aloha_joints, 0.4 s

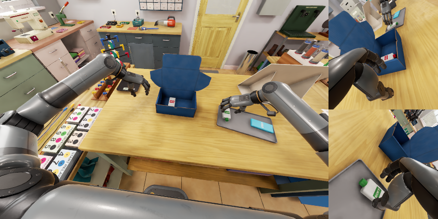R joints 23 65 -19 97 95 -69 -68, 576 -330 61, 23 -5 -97, 15 99 -1, 55, tips 17 11 124, 27 82 125, 6 82 124, -16 82 121. L joints 39 64 -30 105 98 -68 -34, 577 197 143, 2 -8 -100, -34 94 -8, 51, tips 17 -13 124, 27 -81 125, 6 -81 124, -16 -81 121. Torso joints 713. Base. Head 7 50. Camera 126 9 563, 63 7 -77, 11 -99 0
[0.682, 1.120, -0.516, 1.824, 1.713, -1.185, -0.588, 0.54, 0.017, -0.013, 0.124, 0.027, -0.081, 0.125, 0.006, -0.081, 0.124, -0.016, -0.081, 0.121, 0.400, 1.128, -0.324, 1.689, 1.660, -1.212, -1.187, 0.57, 0.017, 0.011, 0.124, 0.027, 0.082, 0.125, 0.006, 0.082, 0.124, -0.016, 0.082, 0.121, 0.713, 0.000, 0.000, 0.000, 0.114, 0.877]

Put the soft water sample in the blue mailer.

[0.682, 1.119, -0.516, 1.823, 1.713, -1.185, -0.588, 0.54, 0.017, -0.013, 0.124, 0.027, -0.081, 0.125, 0.006, -0.081, 0.124, -0.015, -0.081, 0.121, 0.373, 1.086, -0.354, 1.653, 1.625, -1.169, -1.233, 0.57, 0.017, 0.011, 0.124, 0.026, 0.082, 0.125, 0.006, 0.082, 0.124, -0.016, 0.082, 0.121, 0.713, 0.000, 0.000, 0.000, 0.114, 0.877]
